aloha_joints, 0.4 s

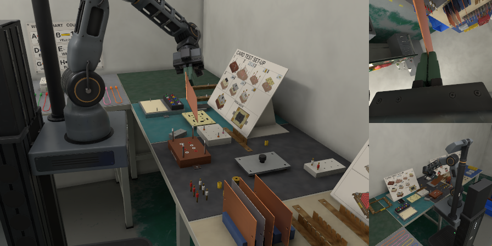R joints -20 10 118 -43 84 -29, 394 -14 270, -11 -77 -63, 93 -30 20, 0. Torso joints 523. Base. Camera 205 -999 557, 16 90 -40, 98 -17 -1
[-0.352, 0.178, 2.061, -0.754, 1.466, -0.507, 0.00, 0.523, 0.000, 0.000, 0.000]

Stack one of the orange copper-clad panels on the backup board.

[-0.509, 0.147, 2.137, -0.818, 1.457, -0.639, 0.00, 0.523, 0.000, 0.000, 0.000]
